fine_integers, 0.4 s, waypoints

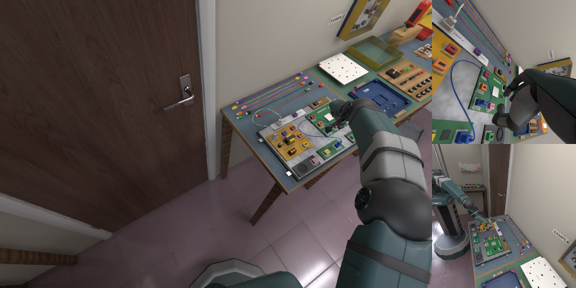R 533 631 94, 39 -6 -92, 15 99 0, 11, tips 17 29 106, 17 65 108, 7 43 74. Base. Head 77 58. Camera -46 240 742, 12 51 -85, 98 -22 0
53317,63116,9368,2043,27243,-394,1065,1732,2862,10646,1746,6512,10770,658,4342,7367,0,0,0,13500,10187

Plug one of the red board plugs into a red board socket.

53317,63116,9368,2115,27276,-334,1125,1678,2820,10603,1770,6496,10806,657,4346,7382,3839,66,384,13475,10188
